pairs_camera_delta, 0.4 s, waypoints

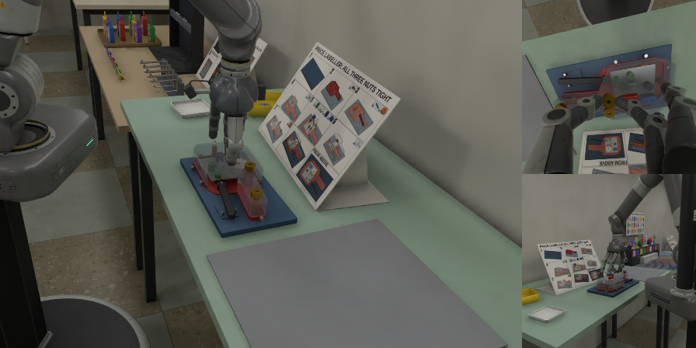R -67 -52 1014, -9 86 51, -17 -51 84, 20, tips 0 -23 176, 30 95 176, 0 20 178, -30 95 176. Base. Camera 1450, 9 -86 -51

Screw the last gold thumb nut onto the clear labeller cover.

position x=-31 y=-46 z=+72 rotation rx=+4.7 ry=-44.0 rz=-25.8 grip=-15 thumb thumb_x=+0 thumb_y=+9 thumb_z=-3 index index_x=+0 index_y=+0 index_z=+0 middle middle_x=+0 middle_y=-13 middle_z=-5 ring ring_x=+0 ring_y=+0 ring_z=+0
